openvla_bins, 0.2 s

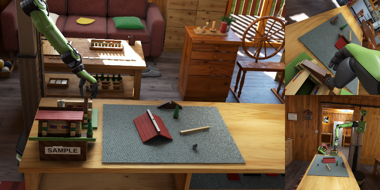R -280 5 1785, -14 97 22, 97 9 21, 27, tips 14 26 125, 24 68 125, 6 68 125, -10 40 65. Base. Camera 1036, 8 -87 -49

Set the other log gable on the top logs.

132 121 134 123 164 140 73 128 128 128 128 128 128 128 128 128 128 127 129 128 128 128
